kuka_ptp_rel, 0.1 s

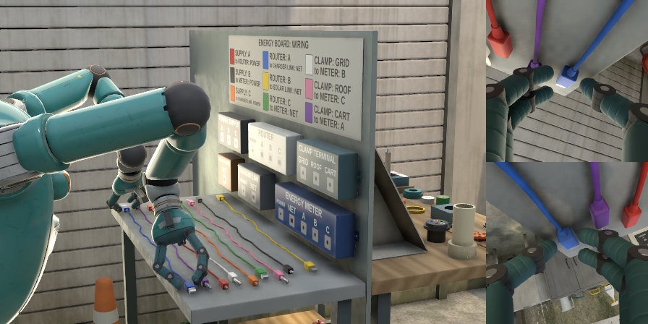R joints 122 56 -115 128 86 -96 116, 372 -283 21, 4 -67 -74, 93 -25 28, 20, tips 0 -19 145, 12 19 146, -12 19 146. L joints 119 68 -115 131 78 -99 107, 375 344 21, 3 68 -74, -93 -25 -27, 25, tips 0 21 145, 12 -21 147, -12 -21 147. Torso joints 424. Base. Camera 27 -1535 510, 34 92 -19, 94 -35 -1

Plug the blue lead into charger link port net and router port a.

R: PTP_REL {A1 -0.19, A2 -0.07, A3 -0.06, A4 -0.25, A5 -0.18, A6 0.10, A7 -0.13}
R: GRIP(22.1)
L: PTP_REL {A1 -0.14, A2 -0.12, A3 -0.02, A4 -0.24, A5 -0.10, A6 0.09, A7 -0.09}
L: GRIP(26.1)
